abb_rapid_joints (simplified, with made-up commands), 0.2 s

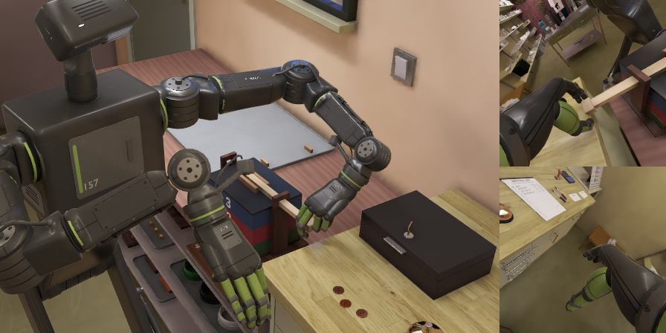R joints 93 18 -71 88 -122 96 -117, 560 -29 366, 0 0 -100, 100 0 0, 96, tips 15 -12 123, 21 106 124, 4 106 125, -13 107 122, -28 104 102. L joints 82 79 -94 92 130 -84 -88, 346 375 176, -16 -4 -99, 13 99 -7, 43, tips 16 -17 124, 24 -76 126, 6 -75 125, -10 -40 66, -21 -39 59. Torso joints 455. Base. Camera 1162 -530 1108, -64 55 -54, 65 76 0
T_ROB_R: MoveAbsJ [93.5,18.0,-70.5,88.4,-122.1,95.9,-116.8], v10, fine, tool0;
T_ROB_R: g_MoveTo 96.0;
T_ROB_R: Set_thumb [14.9,-12.1,123.1];
T_ROB_R: Set_index [21.1,105.7,124.2];
T_ROB_R: Set_middle [4.0,106.3,125.3];
T_ROB_R: Set_ring [-12.5,106.7,121.6];
T_ROB_R: Set_little [-28.1,104.4,102.2];
T_ROB_L: MoveAbsJ [82.2,79.1,-94.2,91.7,129.6,-84.5,-88.4], v10, fine, tool0;
T_ROB_L: g_MoveTo 43.1;
T_ROB_L: Set_thumb [15.5,-17.4,123.9];
T_ROB_L: Set_index [23.6,-75.7,125.6];
T_ROB_L: Set_middle [6.4,-75.4,125.4];
T_ROB_L: Set_ring [-9.9,-40.2,66.0];
T_ROB_L: Set_little [-21.5,-39.1,59.4];
Set_torso [455.5];
Set_base [0.0,0.0,0.0];

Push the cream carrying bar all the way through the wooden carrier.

T_ROB_R: Set_thumb [14.9,-12.0,123.1];
T_ROB_L: MoveAbsJ [82.1,79.2,-94.1,91.3,129.6,-84.7,-88.8], v20, fine, tool0;
T_ROB_L: g_MoveTo 43.4;
T_ROB_L: Set_thumb [15.7,-16.9,123.9];
T_ROB_L: Set_index [23.4,-75.9,125.5];
T_ROB_L: Set_middle [6.4,-75.3,125.4];
T_ROB_L: Set_ring [-9.9,-40.3,66.1];
T_ROB_L: Set_little [-21.2,-39.1,59.5];
Set_base [-0.2,-0.1,0.0];
